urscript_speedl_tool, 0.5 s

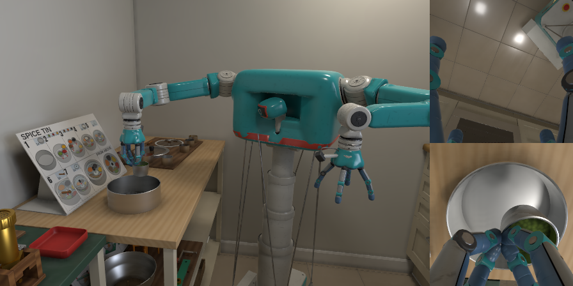R -283 349 1021, -1 100 1, 65 1 -76, 1, tips 0 -8 123, 7 0 123, 0 7 123, -8 0 123. L 375 345 801, 0 100 0, -85 0 53, 126, tips 0 73 123, 73 0 123, 0 -73 123, -73 0 123. Base. Camera 492, 1 26 97, 100 -2 0

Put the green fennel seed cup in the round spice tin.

speedl(in_tool([0.040, 0.077, 0.032, -0.01, 0.00, 0.10]), a=5) # right
rq_move(255) # right
set_thumb([0.000, 0.000, 0.000]) # right
set_index([0.000, 0.000, -0.002]) # right
set_middle([-0.002, 0.000, 0.000]) # right
set_ring([0.000, 0.000, -0.002]) # right
speedl(in_tool([0.000, 0.000, 0.000, 0.00, 0.00, 0.00]), a=5) # left
rq_move(0) # left
set_thumb([0.000, 0.000, 0.000]) # left
set_index([0.000, 0.000, 0.000]) # left
set_middle([0.000, 0.000, 0.000]) # left
set_ring([0.000, 0.000, 0.000]) # left
set_base([0.000, 0.000, 0.000])
